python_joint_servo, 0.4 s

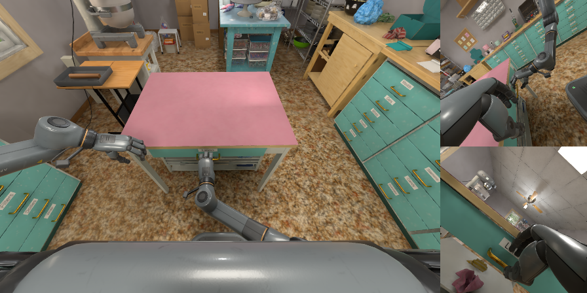R joints 3 5 -58 73 -88 -54 108, 493 76 53, 70 1 -71, 71 3 70, 30, tips 17 23 124, 26 70 125, 6 70 125, -15 70 121. L joints -2 102 -33 104 -27 50 77, 416 332 208, 3 -13 -99, -28 95 -14, 42, tips 16 -18 123, 26 -76 124, 6 -76 124, -15 -77 121. Torso joints 636. Base. Head 0 54. Camera 123 0 697, 58 0 -81, 0 -100 0
right.servo_j([0.055, 0.089, -1.006, 1.266, -1.542, -0.948, 1.883])
right.gripper.move(0.030)
right.move_thumb(0.017, 0.023, 0.124)
right.move_index(0.026, 0.070, 0.125)
right.move_middle(0.006, 0.070, 0.125)
right.move_ring(-0.015, 0.070, 0.121)
left.servo_j([-0.032, 1.788, -0.568, 1.814, -0.469, 0.869, 1.346])
left.gripper.move(0.042)
left.move_thumb(0.016, -0.018, 0.123)
left.move_index(0.026, -0.076, 0.124)
left.move_middle(0.006, -0.076, 0.124)
left.move_ring(-0.015, -0.077, 0.121)
torso.move(0.636)
base.move(0.000, 0.000, 0.000)
head.move(-0.001, 0.949)

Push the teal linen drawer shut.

right.servo_j([-0.056, 0.150, -1.014, 1.479, -1.480, -0.920, 1.716])
right.gripper.move(0.038)
right.move_thumb(0.017, 0.020, 0.124)
right.move_index(0.026, 0.074, 0.125)
right.move_middle(0.006, 0.074, 0.125)
right.move_ring(-0.015, 0.074, 0.121)
left.servo_j([-0.083, 1.841, -0.549, 1.847, -0.404, 0.848, 1.299])
left.gripper.move(0.050)
left.move_thumb(0.016, -0.014, 0.123)
left.move_index(0.026, -0.080, 0.124)
left.move_middle(0.006, -0.080, 0.124)
left.move_ring(-0.015, -0.080, 0.121)
head.move(-0.001, 0.946)
